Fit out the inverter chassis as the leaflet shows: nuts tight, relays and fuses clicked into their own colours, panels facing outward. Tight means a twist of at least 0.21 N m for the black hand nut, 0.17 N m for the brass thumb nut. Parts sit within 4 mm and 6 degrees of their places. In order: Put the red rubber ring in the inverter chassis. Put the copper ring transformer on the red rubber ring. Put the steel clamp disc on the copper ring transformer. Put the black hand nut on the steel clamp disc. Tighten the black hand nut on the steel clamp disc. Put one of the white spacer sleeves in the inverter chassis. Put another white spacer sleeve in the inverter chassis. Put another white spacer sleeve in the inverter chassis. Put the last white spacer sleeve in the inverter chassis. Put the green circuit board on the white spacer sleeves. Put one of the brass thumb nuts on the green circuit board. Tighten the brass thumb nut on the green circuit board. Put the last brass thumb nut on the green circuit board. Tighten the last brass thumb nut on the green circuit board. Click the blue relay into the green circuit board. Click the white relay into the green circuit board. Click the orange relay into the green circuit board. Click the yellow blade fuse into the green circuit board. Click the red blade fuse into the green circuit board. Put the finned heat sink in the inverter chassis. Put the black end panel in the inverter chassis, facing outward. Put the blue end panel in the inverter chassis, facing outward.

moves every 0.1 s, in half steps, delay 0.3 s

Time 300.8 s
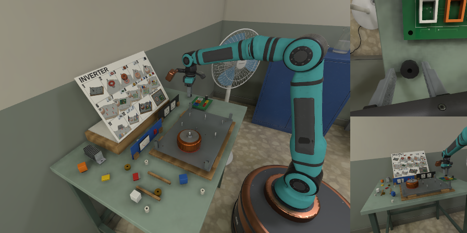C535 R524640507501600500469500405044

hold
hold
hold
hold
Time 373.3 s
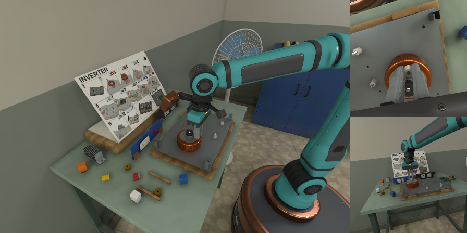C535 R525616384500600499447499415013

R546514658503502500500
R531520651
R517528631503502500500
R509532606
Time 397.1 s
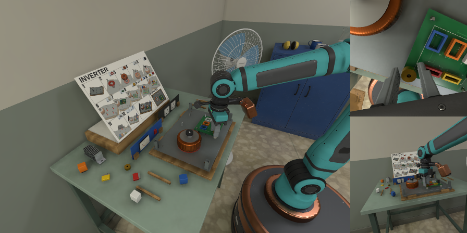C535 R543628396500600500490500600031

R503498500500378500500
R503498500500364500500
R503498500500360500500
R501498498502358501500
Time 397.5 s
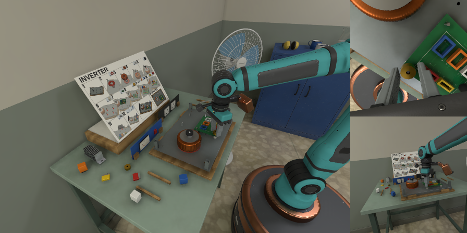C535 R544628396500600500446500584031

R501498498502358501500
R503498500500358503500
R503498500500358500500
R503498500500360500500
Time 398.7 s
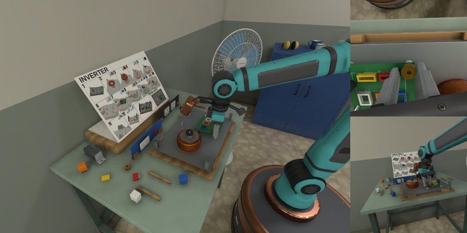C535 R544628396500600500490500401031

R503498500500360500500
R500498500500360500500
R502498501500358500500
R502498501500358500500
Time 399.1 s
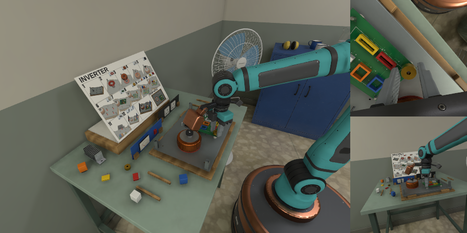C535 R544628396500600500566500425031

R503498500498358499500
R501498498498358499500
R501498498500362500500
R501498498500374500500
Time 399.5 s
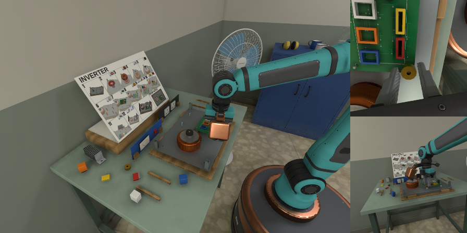C535 R544628396499600500600501497031

R503496500500394500500
R503498500501430498500
R501498498501470498485
R501498498501518498500
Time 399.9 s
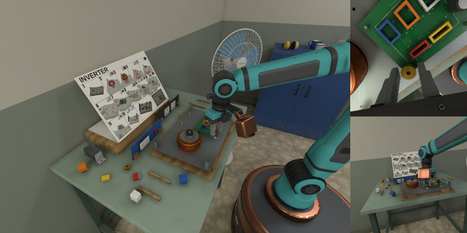C535 R544628396500600499575501566031

R503498500500560500500
R503498500500598500500
R503498500500622500500
R503498500500636500500
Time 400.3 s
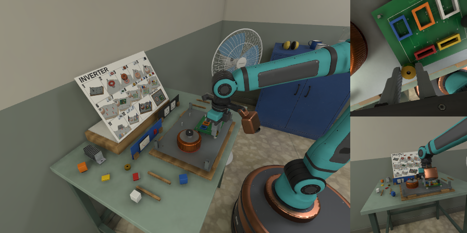C535 R544628396500600500574500568024

R503498500500640500500
R503498500500642500500
R503498500500642500500
R503498500502642501500
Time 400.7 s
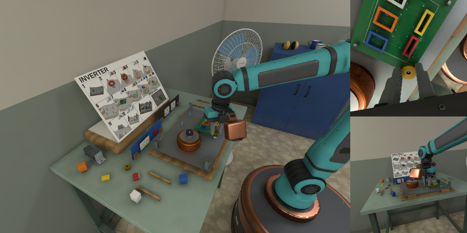C535 R544628396500600500600500500024

R503498500502640501500
R503496500502640501500
R502496501500642500500
R502496501500642500500
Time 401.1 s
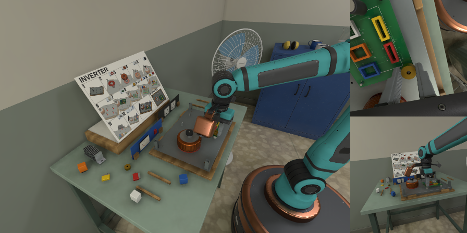C535 R544628396500600500568500427024

R502496501502642501500
R502496501503640500500
R502496501503640500500
R502496501501642498500
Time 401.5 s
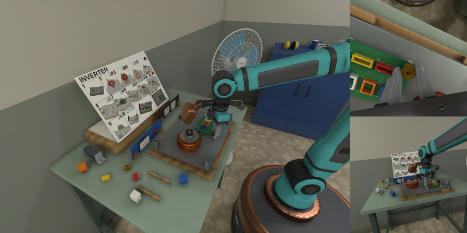C535 R544628396500600499492499400024

R502496501503642500500
R502496501503642500500
R502496501503640500500
R503496500501640498500
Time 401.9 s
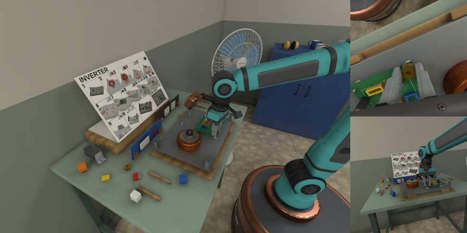C535 R544628396500600499422500438024

R503496500501642498500
R503496500500642500500
R503496500500642500500
R501496498500640500504
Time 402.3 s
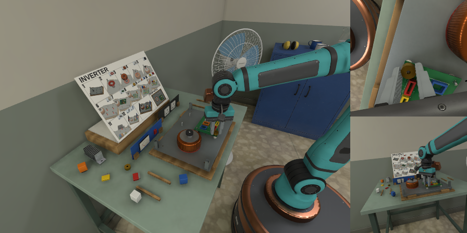C535 R544628396500600500401500515023

R501496498500638500500
R501496498500626500500
R500496500500606500500
R500496500500570500500
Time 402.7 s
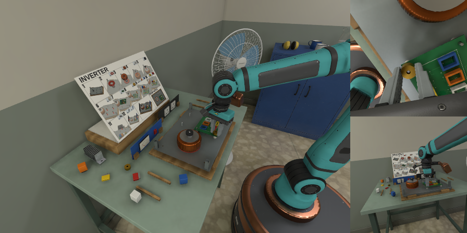C535 R544629396500600500443500582022

hold
hold
hold
R500496500500500500500
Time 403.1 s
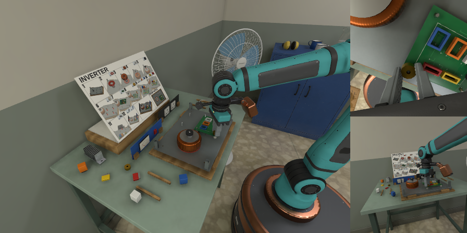C535 R544629396500600500488500599022

hold
R501498498
hold
hold
hold
R501498498500500500500
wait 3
R501496498499468502515
R500496500499436502509
R502496501500400500500
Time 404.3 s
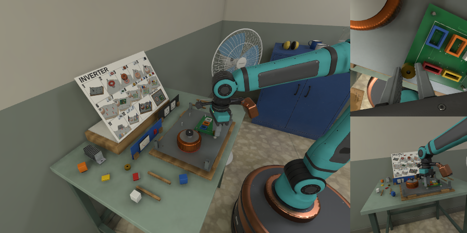C535 R544629396500600500490500599022

R502498501500378500500
R503498500500364500500
R501498498500360500500
R503498500500358500500
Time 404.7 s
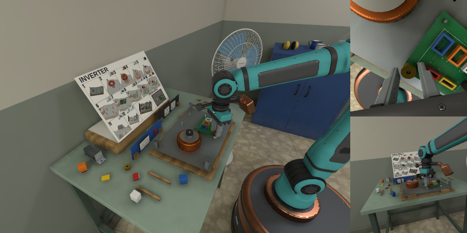C535 R544628396500600500454500589031

R503498500502358501500
R503498500502358501500
R501498498502358501500
R501498498500358500500
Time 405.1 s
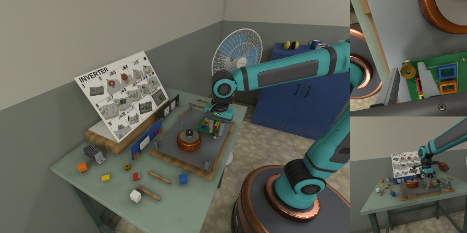C535 R544628396501600500404501527031

R503498500499358502500
R503498500499360502500
R503498500499360502500
R501498498500360500500
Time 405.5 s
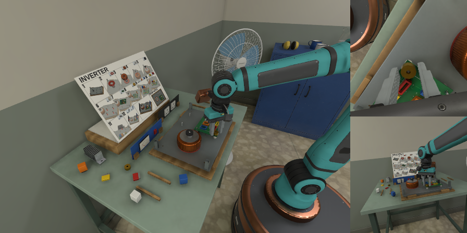C535 R543628396501600500415501448031

R503498500500358500500
R503496500499358502500
R503496500499358502500
R503496500499358502500
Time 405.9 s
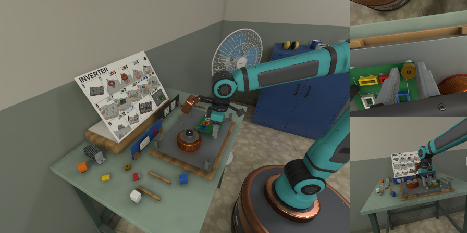C535 R544628396501600500480501402031

R501498498500358500500
R500498500500358500500
R500498500500360500500
R502498501498360499500
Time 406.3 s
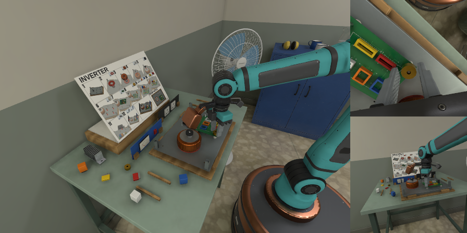C535 R544628396500600500559500419031

R503498500498360499500
R503498500500358500500
R501498498500360500500
R501498498500374500500
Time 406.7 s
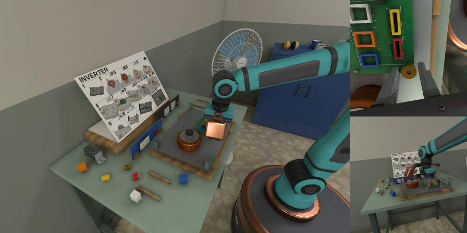C535 R544628396500600500599500488031

R501498498501394498500
R501498498501430498500
R503498500501470498484
R503498500500518500500
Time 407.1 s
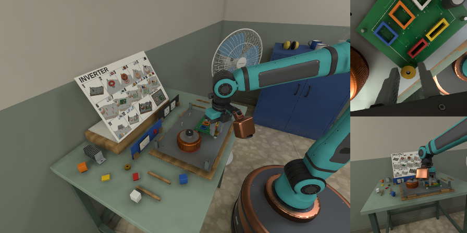C535 R544628396500600499579501561031

R503498500500560500500
R503498500500598500500
R503498500500622500500
R503498500500636500500
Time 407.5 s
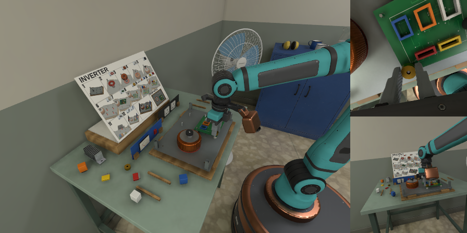C535 R544628396500600500569500572023

R503498500500640500504
R503498500500642500500
R503498500500642500500
R503498500500642500500
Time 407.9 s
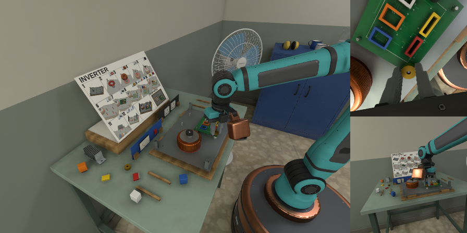C535 R544628396500600500599500511022

R503498500502642501500
R503498500502642501500
R503498500502642501500
R502498501500642500500
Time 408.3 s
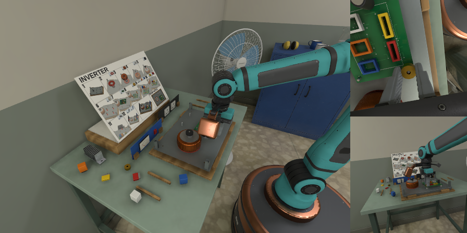C535 R544628396500600500576500435022

R502498501500640500500
R502496501500640500500
R502496501503640500500
R502496501503642500500
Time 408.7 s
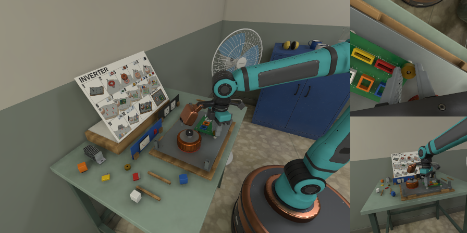C535 R544628396500600499503499400022

R502496501501642498500
R502496501501642498500
R502496501501642498500
R502496501501642498500
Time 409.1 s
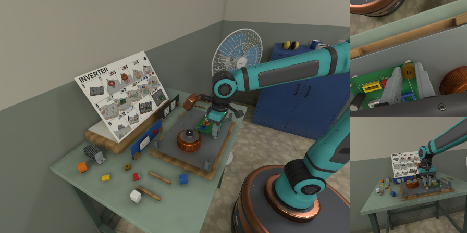C535 R544628396500600499429499429022

R502496501501642498500
R502496501501640498500
R502496501501640498500
R502496501501642498500
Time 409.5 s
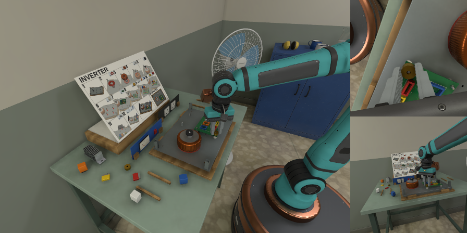C535 R544629396500600499400500505022

R503496500500640497500
R503496500498626499500
R503496500498606499500
R503496500500570500500
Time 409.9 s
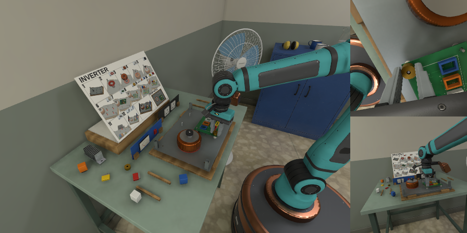C535 R544629396500600500435500576022

hold
hold
hold
hold
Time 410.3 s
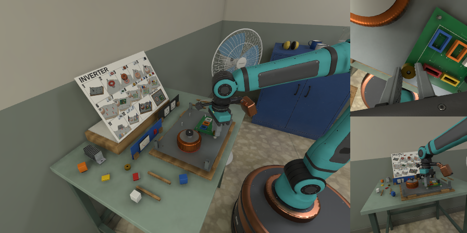C535 R544629396500600500487500599022

R503496500500470500515
R503496500500436500509
R503496500500400500500
R503498500500378500500
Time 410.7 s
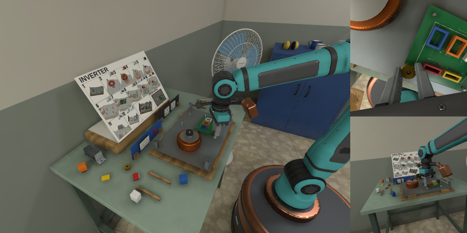C535 R544629396500600500489500599022

R503498500500366500500
R503498500500360500500
R501498498500358500500
R501498498502358501500
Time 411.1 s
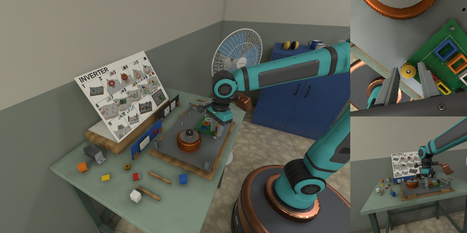C535 R544628396500600500437500578031

R501498498502358501500
R503498500502358501500
R503498500500358500500
R503498500500358500500
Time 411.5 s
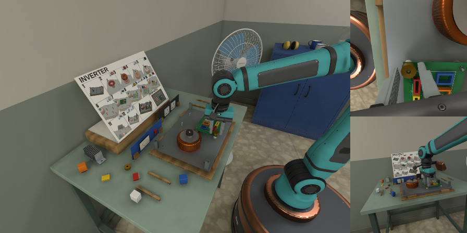C535 R544628396500600500400500507031

R502498501499358502500
R503498500499360502500
R503498500499360502500
R501498498499360502500
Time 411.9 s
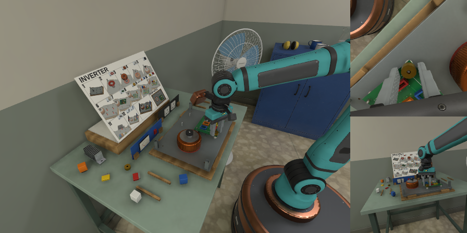C535 R544628396501600500428501431031

R501498498500358500500
R500498500500358500500
R502496501500358500500
R502496501499358502500
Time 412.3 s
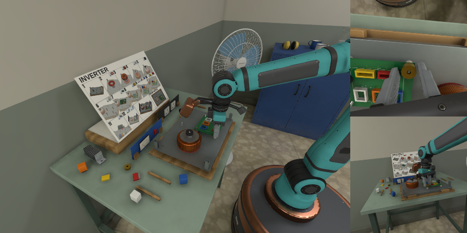C535 R544628396500600500501500400031

R503498500499358502500
R503498500500358500500
R501498498500360500500
R501498498500360497500
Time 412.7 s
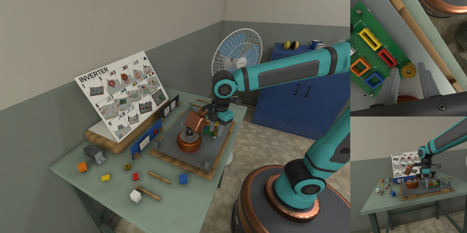C535 R544628396500600500574501433031

R501498498498360499500
R503498500500360500500
R503498500500374500500
R503498500501394498500
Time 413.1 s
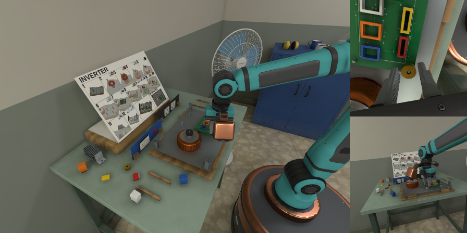C535 R544628396500600500600500509031

R501498498501430498500
R501498498500468500484
R501498498500518500500
R503498500500560500500
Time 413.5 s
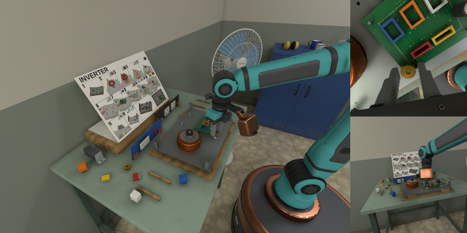C535 R544628396500600500570500571031

R503498500500598500500
R503498500500622500500
R503498500500636500500
R503498500500642500504
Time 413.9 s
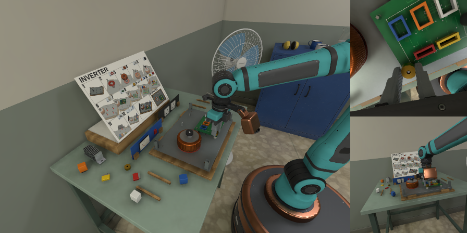C535 R544628396500600500577500563022

R503498500500642500500
R503498500500642500500
R503496500500642500500
R503496500500642500500
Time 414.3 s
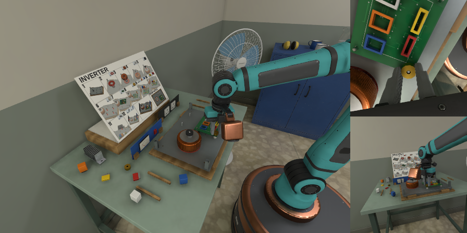C535 R544628396500600500600500491022

R503496500500642500500
R503496500500640500500
R502496501500640500500
R502496501500642500500
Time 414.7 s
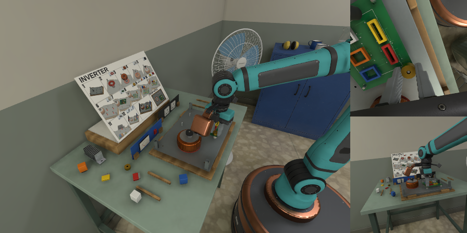C535 R544628396500600500561500420022

R502496501500642500500
R502496501502642501500
R503496500503642500500
R503496500503642500500
